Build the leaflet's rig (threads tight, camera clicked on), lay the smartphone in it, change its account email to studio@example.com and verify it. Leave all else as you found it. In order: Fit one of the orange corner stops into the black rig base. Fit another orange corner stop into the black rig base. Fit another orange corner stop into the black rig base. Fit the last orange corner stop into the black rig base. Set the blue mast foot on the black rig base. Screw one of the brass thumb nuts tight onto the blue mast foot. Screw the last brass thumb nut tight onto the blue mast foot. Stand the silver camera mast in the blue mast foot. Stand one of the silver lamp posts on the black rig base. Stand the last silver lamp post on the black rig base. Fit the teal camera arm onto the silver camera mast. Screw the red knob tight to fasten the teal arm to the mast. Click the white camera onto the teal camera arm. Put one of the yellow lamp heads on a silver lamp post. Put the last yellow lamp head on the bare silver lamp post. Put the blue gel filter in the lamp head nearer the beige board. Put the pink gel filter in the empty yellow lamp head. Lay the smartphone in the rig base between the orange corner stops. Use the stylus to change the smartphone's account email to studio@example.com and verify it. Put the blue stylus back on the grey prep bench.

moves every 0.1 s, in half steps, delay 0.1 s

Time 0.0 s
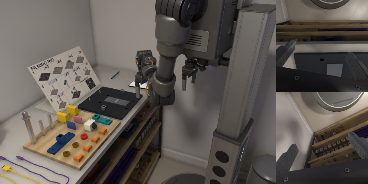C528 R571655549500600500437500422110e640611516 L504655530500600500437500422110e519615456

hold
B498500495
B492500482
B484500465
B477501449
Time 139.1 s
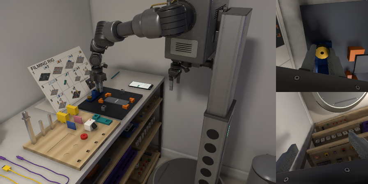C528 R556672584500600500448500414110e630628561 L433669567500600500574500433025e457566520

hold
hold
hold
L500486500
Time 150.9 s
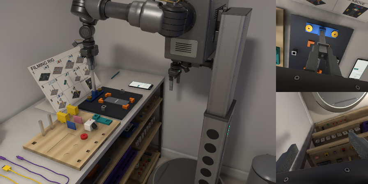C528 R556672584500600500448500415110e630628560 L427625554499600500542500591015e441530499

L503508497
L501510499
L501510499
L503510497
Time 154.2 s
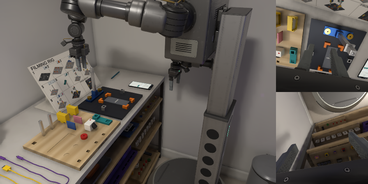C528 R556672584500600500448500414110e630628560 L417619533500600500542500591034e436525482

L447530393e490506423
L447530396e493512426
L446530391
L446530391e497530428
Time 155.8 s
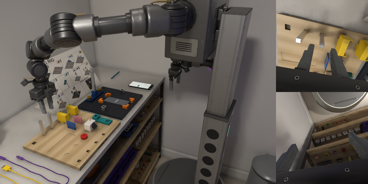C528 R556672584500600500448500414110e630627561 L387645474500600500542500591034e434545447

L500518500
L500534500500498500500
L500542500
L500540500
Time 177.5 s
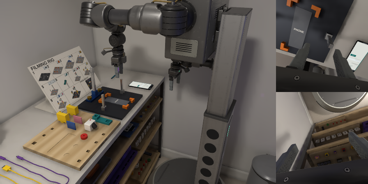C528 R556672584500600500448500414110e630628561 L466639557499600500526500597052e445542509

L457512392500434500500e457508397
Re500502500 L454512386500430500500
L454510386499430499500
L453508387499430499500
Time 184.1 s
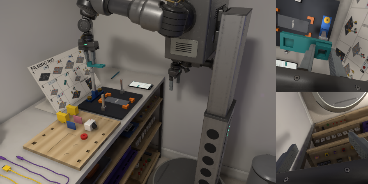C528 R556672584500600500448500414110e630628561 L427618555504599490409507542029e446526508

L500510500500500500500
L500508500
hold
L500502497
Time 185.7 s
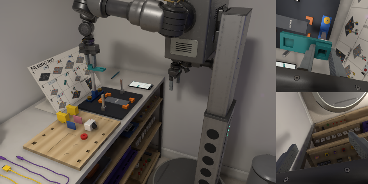C528 R556672584500600500448500414110e630628561 L428622553501600496409503542029e442528502

L498510507506498500500
L500508506504500501500
L500508503
L499508501
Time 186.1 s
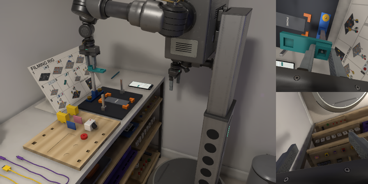C528 R556672584500600500448500414110e630628561 L428624554500600499409500542029e441529500

L500508500
L500508500
L500508500
L500508500
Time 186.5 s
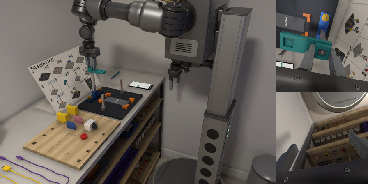C528 R556672584500600500448500414110e630628561 L427626554500600499409500542029e441531500

hold
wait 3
L501502499
hold
hold
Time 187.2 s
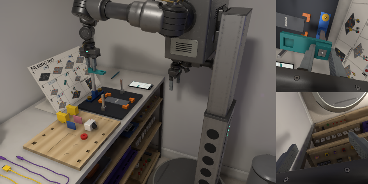C528 R556672584500600500448500414110e630628561 L428626554500600500409500542029e441531500

L500502497500500500515
hold
hold
L500502500
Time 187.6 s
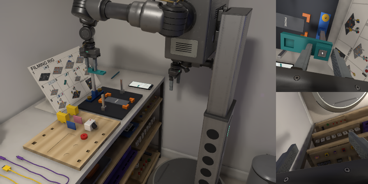C528 R556672584500600500448500414110e630628561 L428627554500600500409500542044e441531500

L501498501
L501480501
L500456500
L500444494
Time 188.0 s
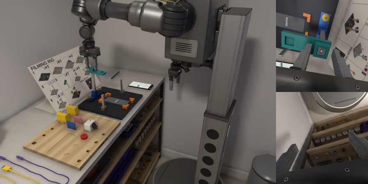C528 R556672584500600500448500414110e630628561 L428624554500600500409500542044e441531500

L502448487500498500510e499460482
L502474470500496500500e492474469
L501504449500494500500
L502526424500492500500
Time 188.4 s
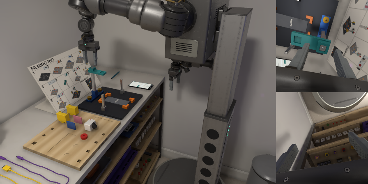C528 R557672584500600500448500414110e630628561 L428616550499600500409499540054e440523495

L502538401501490499500
L504544388500488497500
L504544385499486499500e481522399
L504544388500486500500e488520401
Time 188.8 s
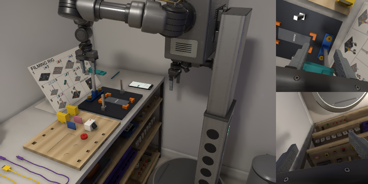C528 R556672584500600500448500414110e630628561 L428624529500600500406500533054e435527477

L505544390500488500500
L505544387500488500500
L504546388500488500500
L504546385499488499500
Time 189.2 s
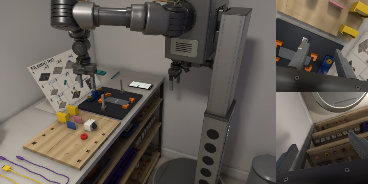C528 R556672584500600500448500414110e630628561 L429633505500600500403500524054e433532455

L505544387499488499500
L505544390500486500500
L504544388500486500500e533538399
L504544388500488500500e539534402
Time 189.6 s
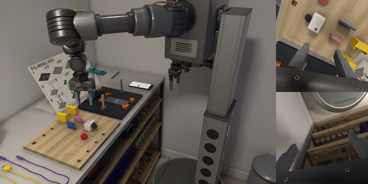C528 R556672584500600500448500414110e630628561 L430643481500600500401500514054e437539433

L504544391500488500500e540524415
L503552408500490500500e537528431
L503558428500492500500e531540451
L501556458e517534475
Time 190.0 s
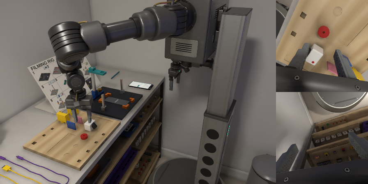C528 R556672584500600500448500414110e630628561 L431654459501600500400501506054e445546415

L500548480e503524500
L500530497
hold
hold
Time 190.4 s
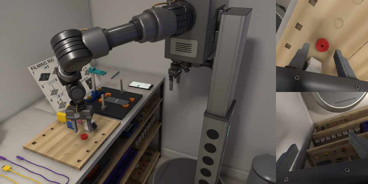C528 R556672584500600500448500414110e630628561 L431662455501600500400501505054e446551413

hold
hold
hold
hold
L500498503
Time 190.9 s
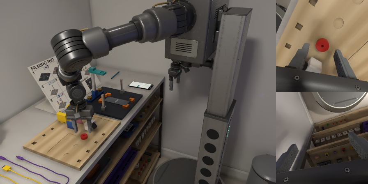C528 R556672584500600500448500414110e630628561 L431662455500600500400500505054e446551413

hold
hold
L500500500500498500500
hold
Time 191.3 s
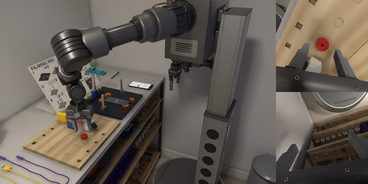C528 R556672584500600500448500414110e630628561 L431662456500600500400500505054e446551413

L500508500
L500526500
L499540501
L499542501
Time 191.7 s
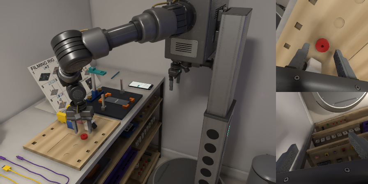C528 R556672584500600500448500414110e630628561 L431665456501600500400501504054e446553414

L500532500
hold
L501502501
L501500501500500500460
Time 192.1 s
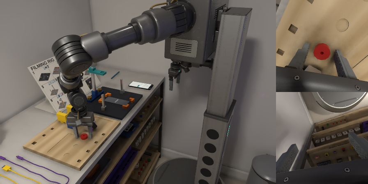C528 R556672584500600500448500414110e630628561 L430671456501600500400501504054e445557416

L500500500500500500460
L500500500500500500460
L500500500500500500466
hold
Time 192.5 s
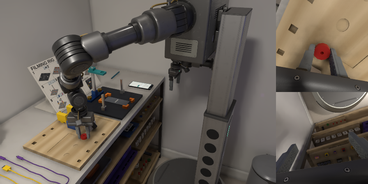C528 R556672584500600500448500414110e630628561 L431671456501600500400501504031e445557416

hold
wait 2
L500474500
L500450503500498500500
L501442518500494500500
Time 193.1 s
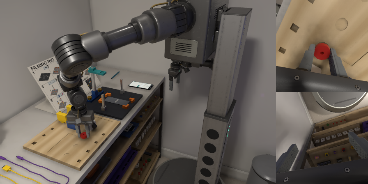C528 R556672584500600500448500414110e630628561 L430668456500600500400500504031e446556415

L501444538500488500500
L499446568500480500500e475476541
L497446592499472499500
L497444603499470499500
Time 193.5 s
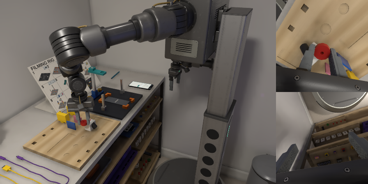C528 R556672584500600500448500415110e630628561 L431656466500600501400500493031e444550417

L498442607500468500500
L498442605500468500500
L498442605500468500500
L496440606500468500500
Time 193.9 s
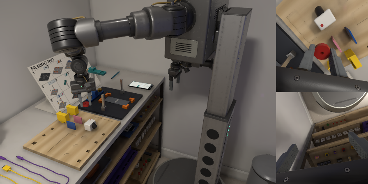C528 R556672584500600500448500414110e630628561 L430643489500600500405500470031e437546433

L498440607500466500500e481468593
Re501500499 L498440607500466500500e487458599
L498442607500468500500e494448603
L498442605500468500500e502440606
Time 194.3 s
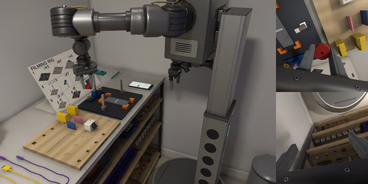C528 R556672584500600500448500414110e630628561 L429631512500600500415500447031e433539453

L498440605500468500500e509444605
L498440605500468500500e514458595
L498444602500468500500e522454595
L497446598501470501500e526456591
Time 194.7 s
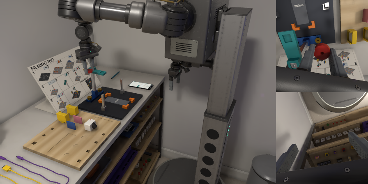C528 R556672584500600500448500414110e630628561 L429618534500600500430500429031e434528475

L497452589501472501500e528470584
L499478571500478500500
L499504551500486500500
L499528528500492500500
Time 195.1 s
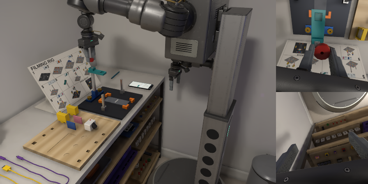C528 R557672584500600500448500414110e630628561 L429611551500600500444500417031e440522493

L498538510
L499526501
hold
L501500499501500501500
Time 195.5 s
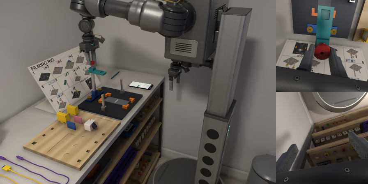C528 R556672584500600500448500414110e630628561 L428617554500600500446500416031e441527498

hold
hold
L497508500
L497516500
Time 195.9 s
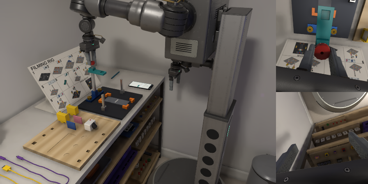C528 R556672584500600500448500414110e630628561 L429617554500600500446500416031e441527497

L499516499
L500512500
L500510500
L500508500
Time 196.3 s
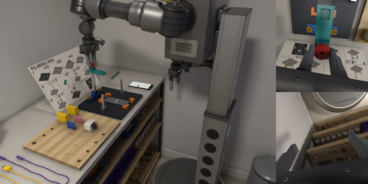C528 R556672584500600500448500414110e630628561 L428620554500600500446500416031e440529498

L500504500
L500502500
hold
L501502499
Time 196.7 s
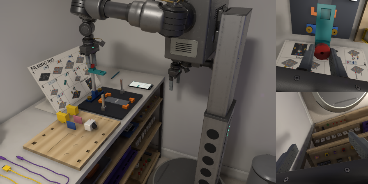C528 R556672584500600500448500414110e630628561 L428621554499600500446500416031e440530498

hold
hold
L500500500499546499500
L500500500499594499500e507476507
L501500499500614500500
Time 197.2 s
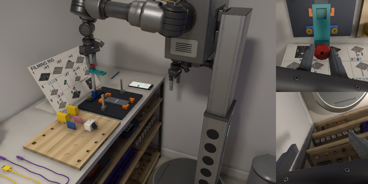C528 R556672584500600500448500414110e630628561 L428621554500600500429500430031e441529498

L503500500500614500500
L501500501500614497500e510472510
L500500500500614497500e507480507
L503500500500616497500e501496501
